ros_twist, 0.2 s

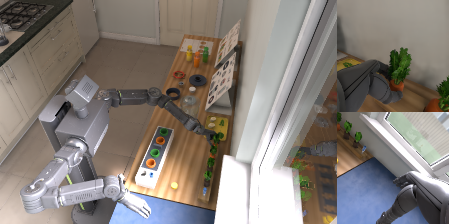R 468 -362 1112, 0 0 -100, 100 0 0, 81, tips 13 -10 103, 18 89 104, 3 90 105, -11 90 102, -24 88 86. L 755 236 923, 50 -50 -71, -70 -71 0, 29, tips 13 -19 104, 20 -61 105, 5 -60 105, -8 -34 53, -18 -33 48. Base. Camera 738 -881 2306, -17 68 -71, 97 24 0

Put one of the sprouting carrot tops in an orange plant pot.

right_twist: {linear: {x: 0.000, y: 0.000, z: 0.000}, angular: {x: 0.00, y: 0.00, z: 0.00}}
right_gripper: {position: 0.081}
right_thumb: {thumb_x: 0.000, thumb_y: 0.000, thumb_z: 0.000}
right_index: {index_x: 0.000, index_y: 0.000, index_z: 0.000}
right_middle: {middle_x: 0.000, middle_y: 0.000, middle_z: 0.000}
right_ring: {ring_x: 0.000, ring_y: 0.000, ring_z: 0.000}
right_little: {little_x: 0.000, little_y: 0.000, little_z: 0.000}
left_twist: {linear: {x: 0.000, y: 0.001, z: 0.028}, angular: {x: 0.00, y: 0.00, z: 0.00}}
left_gripper: {position: 0.014}
left_thumb: {thumb_x: 0.000, thumb_y: -0.005, thumb_z: 0.000}
left_index: {index_x: 0.003, index_y: 0.007, index_z: -0.002}
left_middle: {middle_x: 0.000, middle_y: 0.012, middle_z: -0.002}
left_ring: {ring_x: 0.000, ring_y: 0.000, ring_z: 0.000}
left_little: {little_x: 0.003, little_y: 0.000, little_z: -0.007}
cmd_vel: {linear: {x: 0.000, y: 0.000}, angular: {z: 0.00}}
